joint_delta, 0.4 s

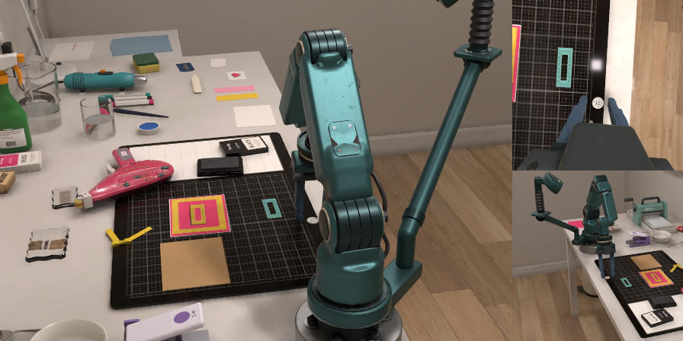R joints 41 30 114 -4 20 9, 220 -253 784, 19 -19 -96, -73 -69 0, 36. Camera -383 700 1442, 54 -71 -45, -80 -59 -3

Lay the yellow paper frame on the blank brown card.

R500508503498489502500
